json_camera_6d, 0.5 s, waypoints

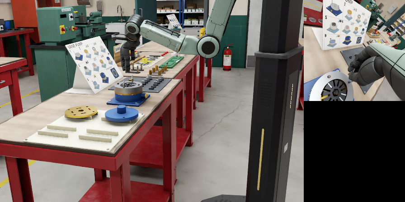R -127 -169 1660, 1 94 35, -27 -33 90, 0, tips 19 45 148, 32 63 150, 8 64 150, -13 52 68. Base. Camera 490, -2 -95 -30
{"arm": {"position": [-0.127, -0.169, 1.660], "rotation": [-0.961, 0.101, -0.256, -0.275, -0.332, 0.902], "gripper": 0.000, "thumb": [0.019, 0.045, 0.148], "index": [0.032, 0.063, 0.150], "middle": [0.008, 0.064, 0.150], "ring": [-0.013, 0.052, 0.068]}, "base": [0.000, 0.000, 0.000]}

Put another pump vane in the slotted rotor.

{"arm": {"position": [-0.146, -0.117, 1.612], "rotation": [-0.892, 0.151, -0.426, -0.452, -0.300, 0.840], "gripper": 0.000, "thumb": [0.020, 0.057, 0.145], "index": [0.030, 0.056, 0.147], "middle": [0.008, 0.059, 0.147], "ring": [-0.013, 0.052, 0.068]}, "base": [0.000, 0.000, 0.000]}
